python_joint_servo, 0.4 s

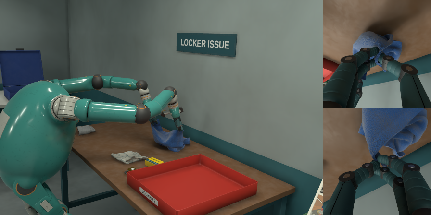R joints 91 57 -49 72 69 -85 -27, 690 -273 937, 35 2 -93, 48 85 20, 0, tips 0 -4 145, 12 9 145, -12 -4 145. L joints 117 25 -79 59 -84 67 104, 626 -104 945, 22 -30 -93, 71 70 -5, 0, tips 0 7 145, 12 -4 147, -12 -3 146. Torso joints 419. Base. Camera -396 -1654 1472, 55 80 -23, 83 -56 3
right.servo_j([1.592, 0.990, -0.848, 1.251, 1.212, -1.476, -0.471])
right.gripper.move(0.000)
right.move_thumb(0.000, -0.004, 0.145)
right.move_index(0.012, 0.009, 0.145)
right.move_middle(-0.012, -0.004, 0.145)
left.servo_j([2.043, 0.443, -1.384, 1.035, -1.474, 1.175, 1.817])
left.gripper.move(0.000)
left.move_thumb(0.000, 0.007, 0.145)
left.move_index(0.012, -0.004, 0.147)
left.move_middle(-0.012, -0.003, 0.146)
torso.move(0.419)
base.move(0.000, 0.000, 0.000)

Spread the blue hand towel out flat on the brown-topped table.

right.servo_j([1.597, 0.988, -0.848, 1.249, 1.212, -1.482, -0.466])
right.move_thumb(0.000, 0.025, 0.125)
right.move_index(0.012, -0.014, 0.133)
right.move_middle(-0.012, -0.024, 0.131)
left.servo_j([2.044, 0.448, -1.383, 1.041, -1.475, 1.176, 1.814])
left.gripper.move(0.001)
left.move_thumb(0.000, -0.024, 0.125)
left.move_index(0.012, 0.023, 0.131)
left.move_middle(-0.012, 0.022, 0.131)
